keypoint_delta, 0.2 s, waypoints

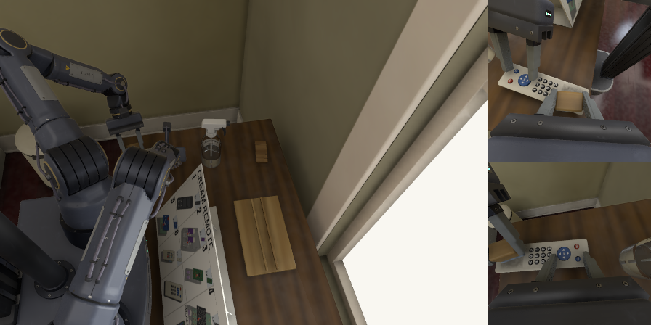R -177 1030 709, -8 81 57, 99 0 14, 50. L -298 1020 714, 24 79 -57, -92 1 -39, 47. Base. Camera 1069, 6 83 56, 100 -7 0

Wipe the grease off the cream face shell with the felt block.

R499505499496501499505501500 L506503483508499503490499496 B500500500
